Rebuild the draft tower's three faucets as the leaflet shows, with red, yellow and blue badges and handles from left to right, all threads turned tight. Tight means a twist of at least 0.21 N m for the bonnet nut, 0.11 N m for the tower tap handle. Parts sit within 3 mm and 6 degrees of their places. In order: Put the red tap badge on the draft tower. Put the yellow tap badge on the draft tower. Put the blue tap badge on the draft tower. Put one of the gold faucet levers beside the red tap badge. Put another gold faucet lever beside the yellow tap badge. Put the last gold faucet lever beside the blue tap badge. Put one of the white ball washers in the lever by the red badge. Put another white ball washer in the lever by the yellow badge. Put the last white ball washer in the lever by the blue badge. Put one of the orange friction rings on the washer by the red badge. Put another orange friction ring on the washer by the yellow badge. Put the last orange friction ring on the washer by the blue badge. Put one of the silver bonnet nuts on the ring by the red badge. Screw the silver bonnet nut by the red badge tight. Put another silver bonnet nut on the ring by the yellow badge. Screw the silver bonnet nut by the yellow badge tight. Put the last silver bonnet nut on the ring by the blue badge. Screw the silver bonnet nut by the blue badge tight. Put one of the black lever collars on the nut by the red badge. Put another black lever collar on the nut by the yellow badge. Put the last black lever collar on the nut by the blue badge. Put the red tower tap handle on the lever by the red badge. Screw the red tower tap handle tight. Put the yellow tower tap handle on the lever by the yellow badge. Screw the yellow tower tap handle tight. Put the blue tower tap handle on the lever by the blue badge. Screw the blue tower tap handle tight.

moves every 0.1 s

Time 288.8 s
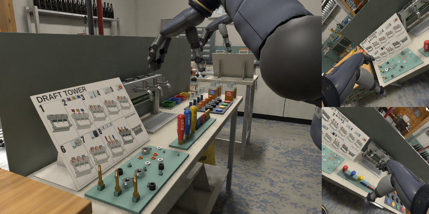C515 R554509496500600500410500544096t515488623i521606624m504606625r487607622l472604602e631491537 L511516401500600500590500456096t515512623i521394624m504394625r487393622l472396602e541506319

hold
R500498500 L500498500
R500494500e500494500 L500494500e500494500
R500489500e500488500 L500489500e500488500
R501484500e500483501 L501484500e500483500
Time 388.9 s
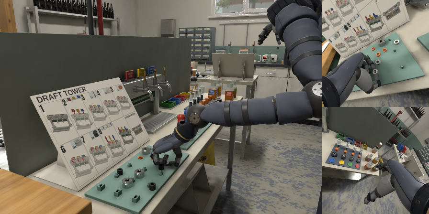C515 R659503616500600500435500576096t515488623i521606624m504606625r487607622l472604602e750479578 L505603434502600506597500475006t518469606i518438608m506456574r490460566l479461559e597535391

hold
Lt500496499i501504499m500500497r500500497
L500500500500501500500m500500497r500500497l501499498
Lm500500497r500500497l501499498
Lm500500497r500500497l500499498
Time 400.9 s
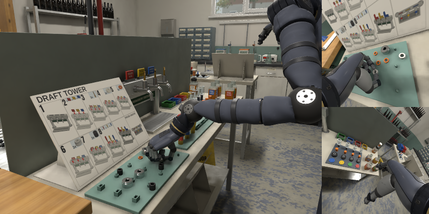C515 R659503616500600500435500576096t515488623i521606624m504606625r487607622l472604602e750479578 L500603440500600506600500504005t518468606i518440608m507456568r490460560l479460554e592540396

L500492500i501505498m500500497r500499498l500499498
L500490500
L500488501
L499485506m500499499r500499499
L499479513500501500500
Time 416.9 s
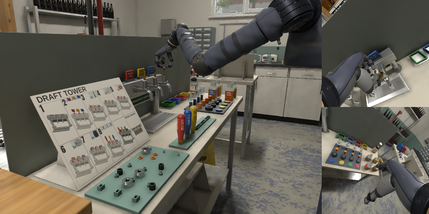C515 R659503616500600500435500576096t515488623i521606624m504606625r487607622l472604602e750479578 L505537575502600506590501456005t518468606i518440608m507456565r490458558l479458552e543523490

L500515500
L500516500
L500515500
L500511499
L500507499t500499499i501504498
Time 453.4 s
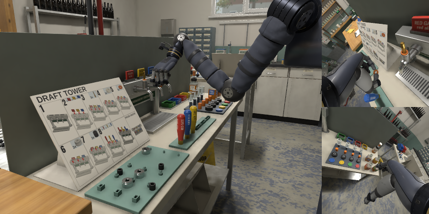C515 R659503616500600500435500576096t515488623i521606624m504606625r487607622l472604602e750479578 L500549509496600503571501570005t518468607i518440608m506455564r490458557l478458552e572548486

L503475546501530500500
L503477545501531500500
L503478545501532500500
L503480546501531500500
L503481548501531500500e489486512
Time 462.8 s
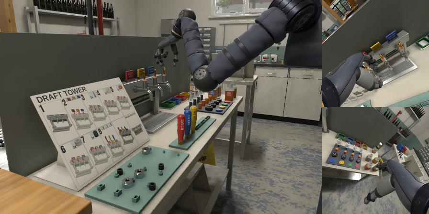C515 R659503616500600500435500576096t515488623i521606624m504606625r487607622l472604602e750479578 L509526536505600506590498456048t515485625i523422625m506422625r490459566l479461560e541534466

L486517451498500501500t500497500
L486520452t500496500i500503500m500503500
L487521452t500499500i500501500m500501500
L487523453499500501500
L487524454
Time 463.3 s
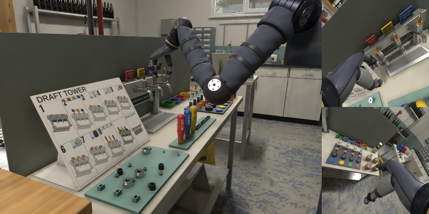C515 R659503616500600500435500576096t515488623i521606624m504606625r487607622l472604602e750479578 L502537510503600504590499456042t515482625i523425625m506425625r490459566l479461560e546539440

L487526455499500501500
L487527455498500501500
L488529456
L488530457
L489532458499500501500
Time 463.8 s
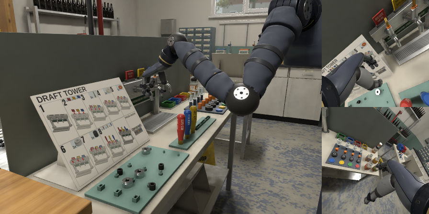C515 R659503616500600500435500576096t515488623i521606624m504606625r487607622l472604602e750479578 L494553484502600502590499456042t515482625i523425625m506425625r490459566l479461560e559542419

L489534460
L489536461499500501500
L490537463499500501500
L490539465
L491542468499500501500
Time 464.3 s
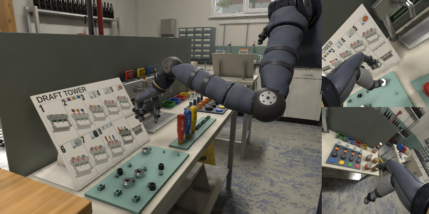C515 R659503616500600500435500576096t515488623i521606624m504606625r487607622l472604602e750479578 L489571466501600501589500455042t515482625i523425625m506425625r490459566l479461560e572543409

L493542474
L495539481
L497531489
L499522496
L500511499
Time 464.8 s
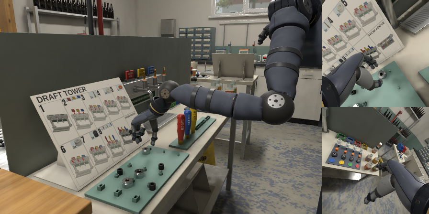C515 R659503616500600500435500576096t515488623i521606624m504606625r487607622l472604602e750479578 L486589457500600500589500455042t515482625i523425625m506425625r490459566l479461560e578545408

hold
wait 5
L501500501
hold
hold
hold
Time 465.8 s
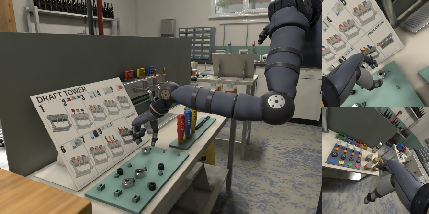C515 R659503616500600500435500576096t515488623i521606624m504606625r487607622l472604602e750479578 L487590457500600500589500455042t515482625i523425625m506425625r490459566l479461560e578545408

L500505500
L500511501499499500500
L500514501
L499514501
L500511500
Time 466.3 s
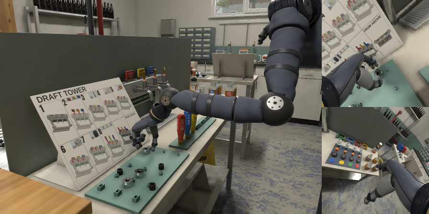C515 R659503616500600500435500576096t515488623i521606624m504606625r487607622l472604602e750479578 L486596457500600499590499456042t515482625i523425625m506425625r490459566l479461560e578546410

L500507499
L500504500
hold
hold
Lt500496500i500504500m500504500
Lt500495500i500505500m500505500
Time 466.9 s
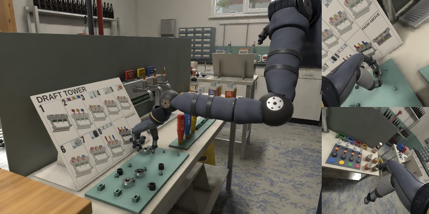C515 R659503616500600500435500576096t515488623i521606624m504606625r487607622l472604602e750479578 L486597457500600499590500456040t515481625i523426625m506426625r490459566l479461560e579547410

Lt500495500i500505500m500505500
Lt500495500i500505500m500505500
Lt500495500i500505500m500505500
Lt500495500i500505500m500505500
Lt500500499i500503500m501500500
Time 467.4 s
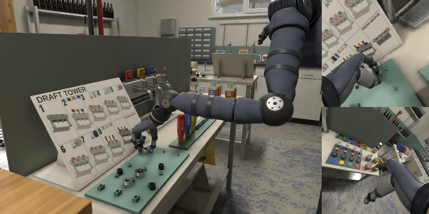C515 R659503616500600500435500576096t515488623i521606624m504606625r487607622l472604602e750479578 L486597457500600499590500456027t515475625i523433626m506433626r490459566l479461560e579547410

Lt500494498i500503499m500502499
Lt501488497i499505498m500505498r500500497l500500497
Lt501484496i499506498m500507497l501500497
Lr500500497
Lr500500497l501499498
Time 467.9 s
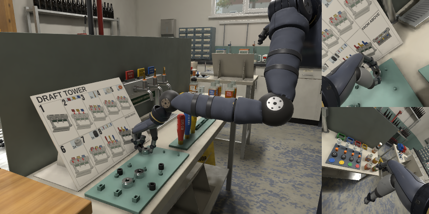C515 R659503616500600500435500576096t515488623i521606624m504606625r487607622l472604602e750479578 L486597457500600499590500456025t515473624i524434625m506434625r490460563l479461557e579547410

Lt501486497i499507498l501500498
Lr500500497l500500498
Lr500500497l500500498
L500499500
L500495500r499499498l500499498
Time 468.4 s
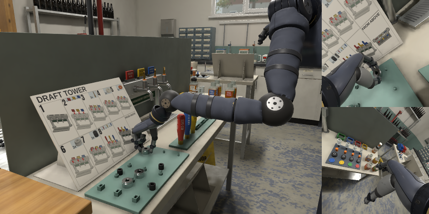C515 R659503616500600500435500576096t515488623i521606624m504606625r487607622l472604602e750479578 L486597457500600499590499456024t515473624i524434625m507434625r491460558l479460553e579547410

L500491500
L500489500
L500489500r500499499l500499499
L500484504
L499477511500498500500
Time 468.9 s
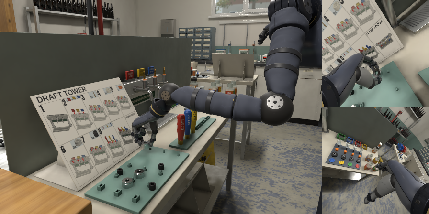C515 R659503616500600500435500576096t515488623i521606624m504606625r487607622l472604602e750479578 L486590458500600499590500456024t515473624i524434625m507434625r490458557l478459552e578546409

L498469519500496500500t502486496r500499499
L498462526500494500500
L498458531500492500500
L498457534500491500500
L498458536500490500500
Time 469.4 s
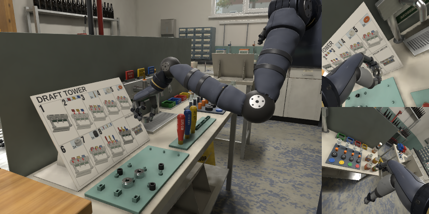C515 R659503616500600500435500576096t515488623i521606624m504606625r487607622l472604602e750479578 L486572472500600500595500467024t516473624i524434625m507434625r490457556l478459551e569547417

L497459536500489500500
L497460537500489500500
L497460537500488500500
L498460538500488500500
L498461539500489500500
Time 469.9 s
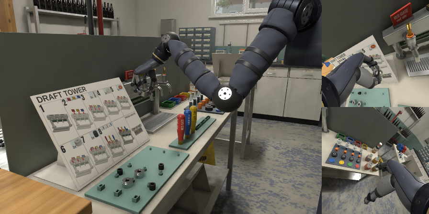C515 R659503616500600500435500576096t515488623i521606624m504606625r487607622l472604602e750479578 L484548494500600500600500491024t516473624i524434625m507434625r490457556l478459551e553544437

L498463540500489499500
L497465542500489499500
L497466543500490500500
L497469544500491500500
L497475543500493500500
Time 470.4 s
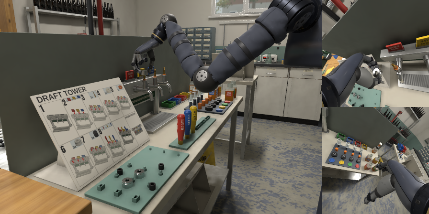C515 R659503616500600500435500576096t515488623i521606624m504606625r487607622l472604602e750479578 L483532514500600500600500508024t516473624i524434625m507434625r490457556l478459551e541534464

L498482541500495501500
L499491532500496501500
L499498522
L499501511
hold
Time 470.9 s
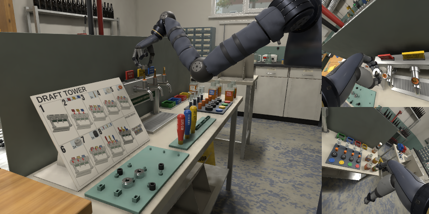C515 R659503616500600500435500576096t515488623i521606624m504606625r487607622l472604602e750479578 L482527529500600499599500514024t516473624i524434625m507434625r490457556l478459551e540527478

hold
hold
L500503499
L501507499
L501508499t500487497l500500499
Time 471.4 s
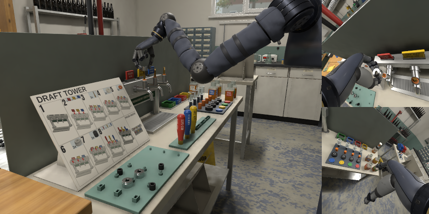C515 R659503616500600500435500576096t515488623i521606624m504606625r487607622l472604602e750479578 L482529529500600499599500514024t516473624i524434625m507434625r490457556l478458551e540528477

L500507500
L500508500
L500511500
L500514500
L500516500
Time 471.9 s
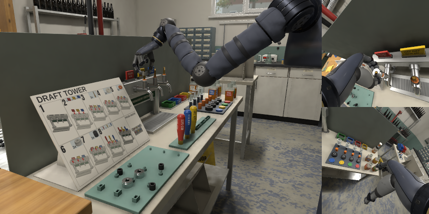C515 R659503616500600500435500576096t515488623i521606624m504606625r487607622l472604602e750479578 L482534529500600499599500514025t515474624i524434625m507434625r490457556l478459551e542531476

L500517500
L500516500
L500511499
L500507499
L500503500
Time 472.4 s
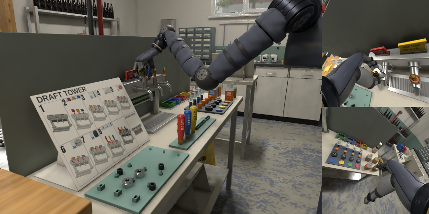C515 R659503616500600500435500576096t515488623i521606624m504606625r487607622l472604602e750479578 L482541529500600500599500514024t515473624i524434625m507434625r490457556l478459551e544534474

hold
hold
hold
L500501500500513499500t501484496i499508498m499507498
L500501499500528499500m499508498
L500501499500541500500
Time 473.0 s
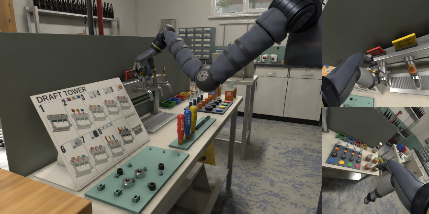C515 R659503616500600500435500576096t515488623i521606624m504606625r487607622l472604602e750479578 L482541529500600499600500495024t516473624i524434625m506434625r490457556l478459551e544535470

L500501499500549500500
L500501499501552500500
L500501500501553500500
L500501500501553500500
L500501500500553499500
